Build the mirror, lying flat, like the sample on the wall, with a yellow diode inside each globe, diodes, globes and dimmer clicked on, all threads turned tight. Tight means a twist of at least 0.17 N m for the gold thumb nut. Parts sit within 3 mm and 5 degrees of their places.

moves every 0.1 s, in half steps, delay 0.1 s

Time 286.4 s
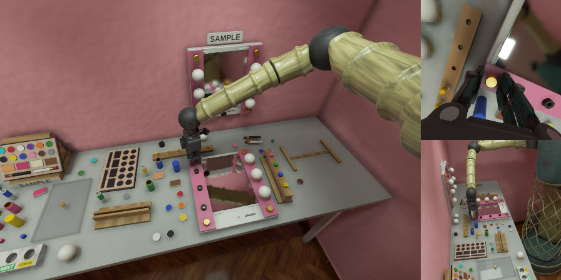C546 R481671388500600500535500406036e585553391

R500500500500416500500
R499500498500398500500e498496501
R499498498500396500500
R500498500500396500500
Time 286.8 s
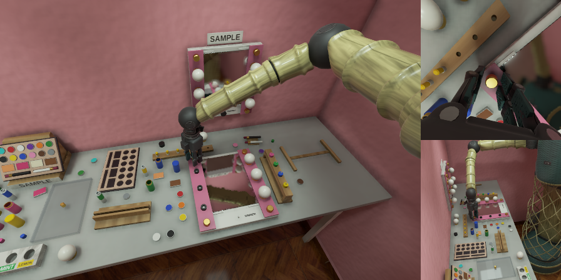C546 R481671388500600500577500436036e584551391

R500498500500394500500
R499500498500394500500e498496501
R499500498500396500500
R501500498500396500500
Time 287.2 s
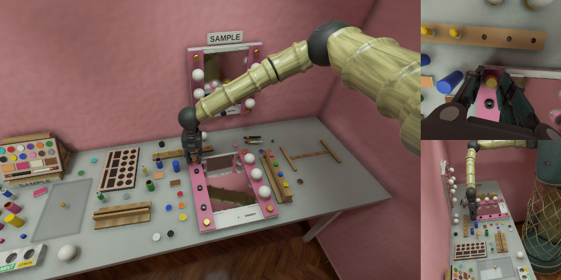C546 R481671388500600500600500509036e583550391

R499498498501394502500
R499498498501394502500
R499498498500396500500e498496501
R499500498500396500500
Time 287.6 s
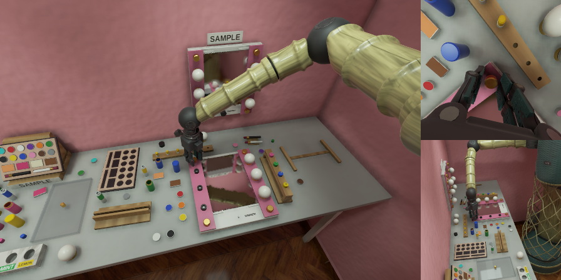C546 R481671388500600500564500577036e582548391

R500500500500398500500
R500498500500400500500
R500498500500400500500e500498500
R499498498500400500500
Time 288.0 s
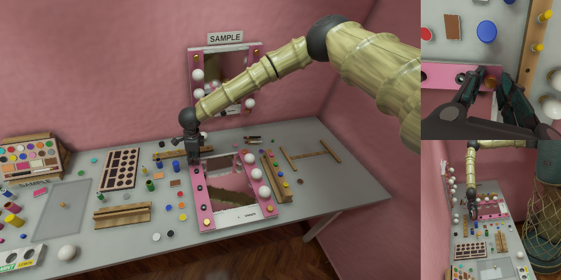C546 R481671388500600500492500600036e581546391

R499500498500400500500
R500500500500400500500
R500498500500400500500
R499498498500400500500e500498500
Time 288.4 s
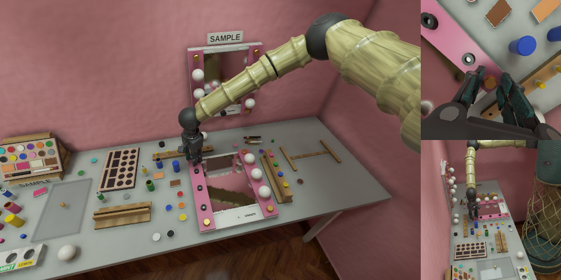C546 R481671388500600500426500568036e580545392

R499498498500400500500
R500500500500398500500
R498498501501400502500
R499500498500400500500
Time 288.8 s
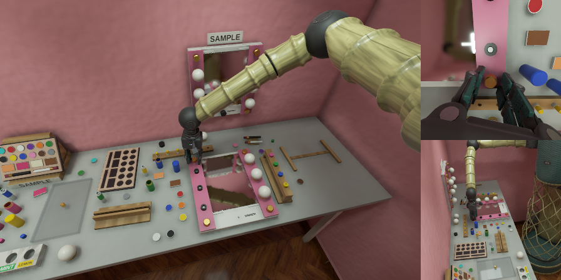C546 R481671388500600500400500498036e579544392

R501500498500400500500e498494501
R498498499500400500500
R499498498500400500500
R499498498500398500500e496496499
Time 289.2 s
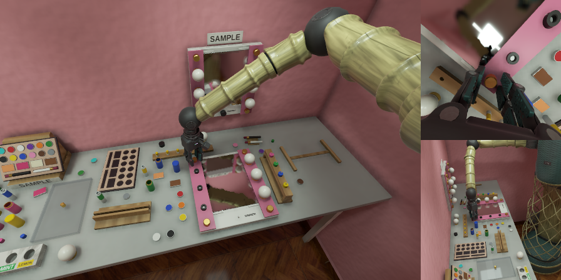C546 R481671388500600500428500431036e578542392

R499500498500402500500
R500500500500434500500
R500500500500474500500
hold
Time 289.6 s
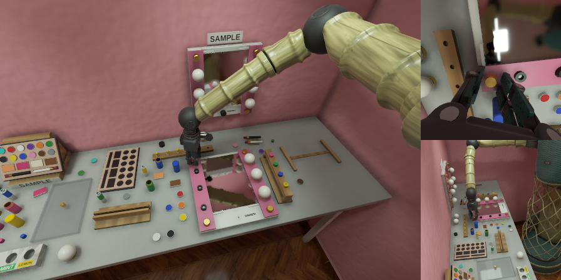C546 R481671388500600499485499401036e577541392

R499498498500500500464
hold
hold
hold
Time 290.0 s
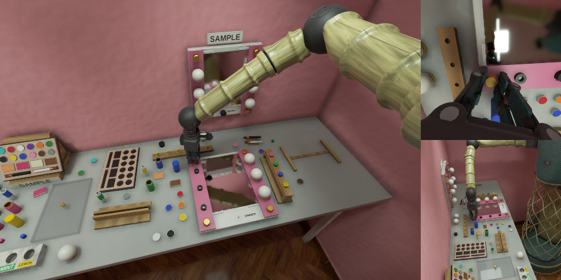C546 R481671388500600499488499401023e577541392

R500500500500502500500
R500500500500534500500
R500500500502574499500e508510500
R500500500502596499500
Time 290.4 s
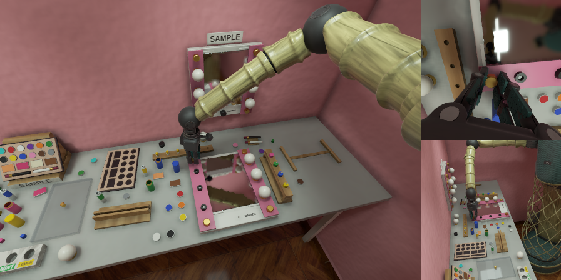C546 R481671388500600499478499403022e577541392

R499500498500600500500
R499500498500600500500
R499500498500600500500
R499498498499600498500e502510499
